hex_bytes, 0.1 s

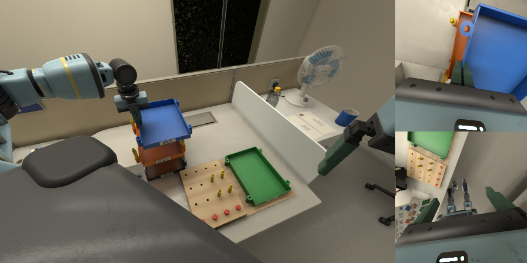R 252 205 101, 0 100 0, 84 0 -54, 110. L -246 412 488, -2 100 0, 93 2 36, 3. Base. Head 32 44. Camera 659, 0 69 72, 100 0 0

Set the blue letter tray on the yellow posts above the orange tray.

8008008008008008000008057EF7FB800800800FFE800800800800800
